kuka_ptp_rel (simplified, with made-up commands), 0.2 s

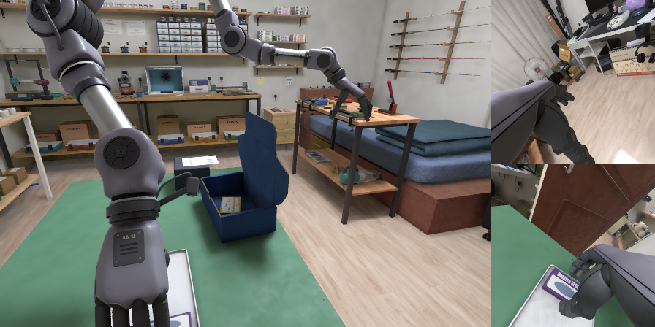R joints -11 30 52 -12 -27 81, 280 -632 33, 0 0 -100, 48 -88 0, 52, tips 15 13 124, 24 80 125, 5 80 126, -14 80 122, -35 81 109. L joints 21 -12 64 -15 -48 7, 601 165 163, 0 0 -100, -100 0 0, 96, tips 15 12 123, 26 -105 124, 5 -106 125, -16 -106 122, -40 -102 103. Torso joints 720. Base. Camera 447 -854 358, -20 91 -36, 98 22 0

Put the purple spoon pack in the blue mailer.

R: PTP_REL {A1 0.98, A2 -0.55, A3 -2.17, A4 -1.31, A5 1.30, A6 0.65}
R: GRIP(51.6)
L: PTP_REL {A1 0.04, A2 0.00, A3 -0.05, A4 0.00, A5 0.02, A6 0.01}
